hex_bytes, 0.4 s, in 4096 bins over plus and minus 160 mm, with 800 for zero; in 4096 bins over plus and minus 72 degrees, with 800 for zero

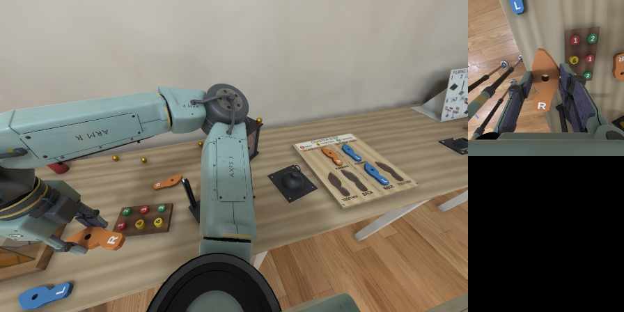R -326 373 127, -1 100 0, 0 0 100, 43. Base. Camera 571, 0 71 71, 100 0 0

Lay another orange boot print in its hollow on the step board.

363B606367F980B931B98800800800
